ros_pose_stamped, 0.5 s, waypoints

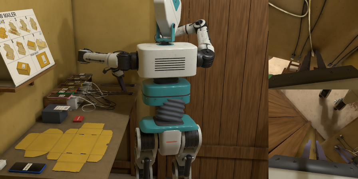R 511 -20 153, 17 8 -98, -44 90 0, 20. L 511 217 15, 11 -32 -94, 94 34 -1, 22. Base. Camera -1630 354 703, 95 -9 -31, -10 -99 -2
right_pose: {position: {x: 0.5114, y: -0.0198, z: 0.1530}, orientation: {x: -0.223, y: 0.970, z: 0.020, w: 0.092}}
right_gripper: {position: 0.0197}
left_pose: {position: {x: 0.5106, y: 0.2174, z: 0.0154}, orientation: {x: 0.564, y: 0.807, z: -0.102, w: 0.141}}
left_gripper: {position: 0.0218}
base: {forward: 0.0000, left: 0.0000, turn_left: 0.000}

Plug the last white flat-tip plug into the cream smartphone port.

right_pose: {position: {x: 0.5114, y: -0.0198, z: 0.1529}, orientation: {x: -0.223, y: 0.970, z: 0.020, w: 0.092}}
left_pose: {position: {x: 0.5106, y: 0.2174, z: 0.0144}, orientation: {x: 0.564, y: 0.807, z: -0.102, w: 0.141}}
left_gripper: {position: 0.0000}
base: {forward: 0.0000, left: 0.0001, turn_left: 0.000}
